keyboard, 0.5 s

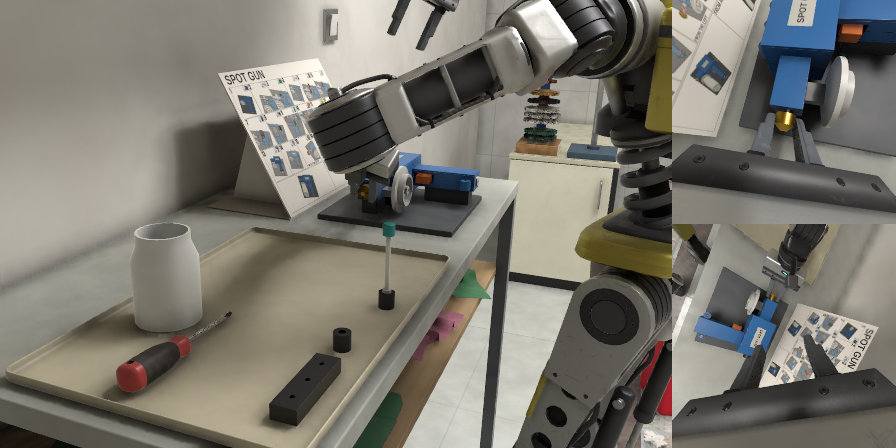R 132 57 1279, -40 90 -16, -86 -43 -28, 54. L 54 328 1190, 4 79 61, 89 25 -38, 26. Base. Camera 391, 0 31 95, 100 -1 0

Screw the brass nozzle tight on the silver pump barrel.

L> d1 s1 i6 j14 x26
